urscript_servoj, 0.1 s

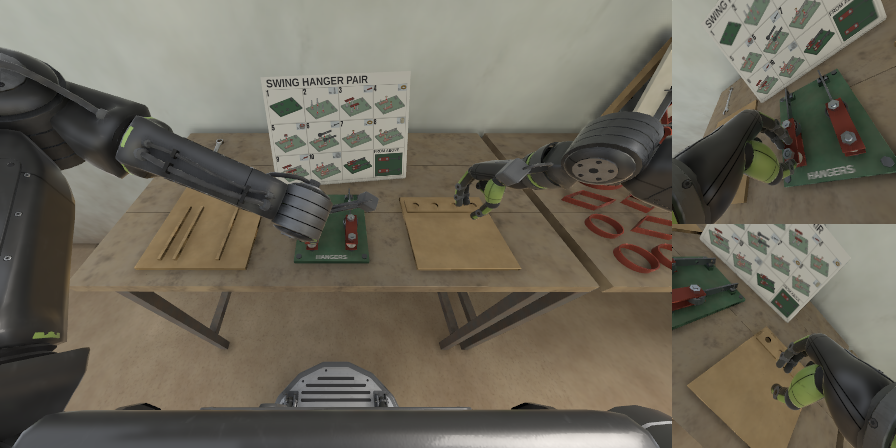R joints 122 77 -113 124 79 -62 36, 435 -288 119, -1 -1 -100, 97 25 -1, 24, tips 15 27 124, 24 66 125, 6 66 125, -10 40 66, -21 39 59. L joints 112 20 -113 126 63 -85 124, 414 54 57, 4 0 -100, -97 -25 -4, 22, tips 15 -28 124, 24 -66 126, 7 -66 126, -10 -40 66, -21 -39 60. Torso joints 329. Base. Head 0 50. Camera 99 -2 464, 64 0 -77, 0 -100 0
servoj([2.1211, 1.3394, -1.9661, 2.1684, 1.3818, -1.0885, 0.6356]) # right
rq_move(190) # right
set_thumb([0.015, 0.027, 0.124]) # right
set_index([0.024, 0.066, 0.125]) # right
set_middle([0.006, 0.066, 0.125]) # right
set_ring([-0.010, 0.040, 0.066]) # right
set_little([-0.021, 0.039, 0.059]) # right
servoj([1.9561, 0.3542, -1.9773, 2.1999, 1.1001, -1.4887, 2.1613]) # left
rq_move(196) # left
set_thumb([0.015, -0.028, 0.124]) # left
set_index([0.024, -0.066, 0.126]) # left
set_middle([0.007, -0.066, 0.126]) # left
set_ring([-0.010, -0.040, 0.066]) # left
set_little([-0.021, -0.039, 0.060]) # left
set_torso([0.329])
set_base([0.000, 0.000, 0.0000])
set_head([-0.0008, 0.8708])

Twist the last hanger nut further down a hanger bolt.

servoj([2.1233, 1.3389, -1.9643, 2.1691, 1.3843, -1.0909, 0.6360]) # right
rq_move(191) # right
set_middle([0.007, 0.067, 0.125]) # right
set_ring([-0.010, 0.041, 0.066]) # right
set_little([-0.022, 0.039, 0.059]) # right
servoj([1.9429, 0.2043, -1.9549, 2.0363, 1.3369, -1.6764, 2.4652]) # left
rq_move(197) # left
set_thumb([0.015, -0.029, 0.124]) # left
set_middle([0.007, -0.065, 0.126]) # left
set_little([-0.021, -0.039, 0.059]) # left
set_base([0.000, 0.000, -0.0005])
